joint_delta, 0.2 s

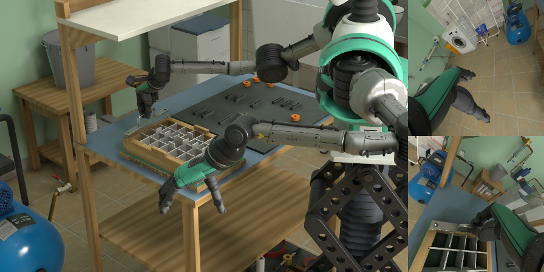R joints 54 11 -31 49 -2 -76 64, 669 -257 920, 0 0 -100, 70 -72 0, 0, tips 14 43 124, 24 50 125, 6 52 124, -10 43 56, -22 42 51. L joints 88 119 -90 129 82 -50 13, 336 449 1069, 0 0 -100, -100 0 0, 96, tips 15 12 123, 21 -106 124, 4 -106 125, -13 -107 122, -28 -104 102. Torso joints 352. Base. Camera 46 1548 1833, 21 -86 -47, -98 -22 -3

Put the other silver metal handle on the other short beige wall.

R497497504501492495527500t502508497i498494497m500496498r500500500l501499501 L500500500500500500500500 B500500500
